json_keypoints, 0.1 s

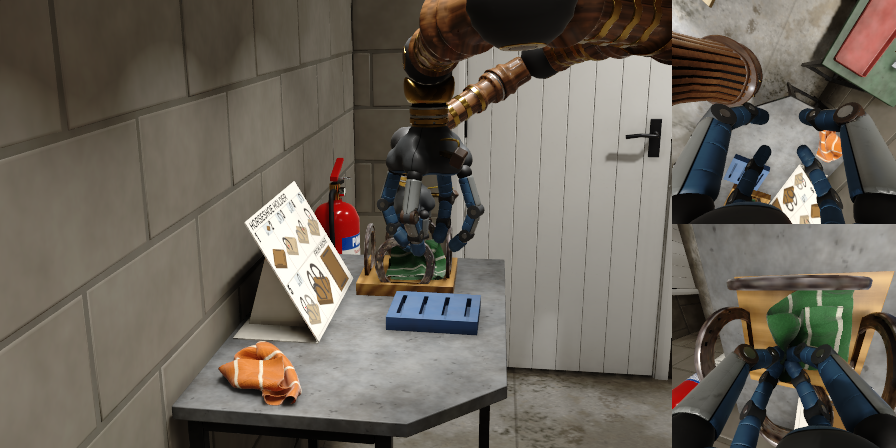R 591 -530 101, 0 -26 -97, 70 69 -18, 5, tips 0 -13 179, 14 3 178, 2 12 179, -13 1 180. L 475 220 332, -1 3 -100, 29 96 2, 65, tips 0 43 179, 42 0 178, 0 -42 179, -42 0 178. Base. Camera 364 1432 682, 20 -94 -26, -98 -20 -3
{"right": {"points": [591.1, -498.3, 216.6, 582.8, -538.0, 103.1, 600.1, -521.0, 98.5], "thumb": [0.0, -12.6, 179.0], "index": [13.8, 2.7, 178.4], "middle": [2.2, 11.6, 178.7], "ring": [-12.9, 0.6, 180.4]}, "left": {"points": [475.8, 216.7, 452.3, 487.2, 260.9, 333.4, 462.4, 179.2, 331.4], "thumb": [0.0, 42.7, 179.0], "index": [42.1, -0.1, 178.5], "middle": [-0.2, -42.3, 178.7], "ring": [-42.1, 0.3, 178.5]}, "base": [0.0, 0.0, 0.000]}

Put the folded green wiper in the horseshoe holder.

{"right": {"points": [591.3, -505.8, 198.4, 584.7, -549.8, 86.5, 598.8, -536.2, 82.2], "thumb": [0.0, 2.6, 169.7], "index": [-7.4, -0.3, 165.2], "middle": [0.0, -9.7, 164.3], "ring": [13.2, 0.0, 164.1]}, "left": {"points": [476.1, 216.8, 452.3, 487.5, 260.9, 333.3, 462.6, 179.1, 331.3], "thumb": [0.0, 42.6, 179.2], "index": [42.5, -0.1, 178.6], "middle": [-0.2, -42.8, 178.6], "ring": [-42.5, 0.3, 178.6]}, "base": [-0.1, 0.0, 0.000]}
